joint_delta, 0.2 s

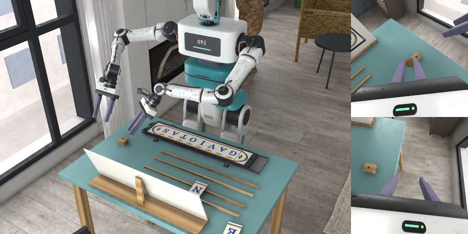R joints 41 76 -59 110 51 -51 43, 517 -401 78, 56 -1 -83, 0 -100 1, 70. L joints 62 -1 -81 78 34 -61 43, 542 -177 85, 50 -41 -76, -64 -77 0, 25. Torso joints 399. Base. Camera 1783 928 1168, -71 -48 -52, -54 84 -4

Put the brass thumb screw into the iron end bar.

R501500500501500499500500 L481590503626474454554492 B500500500
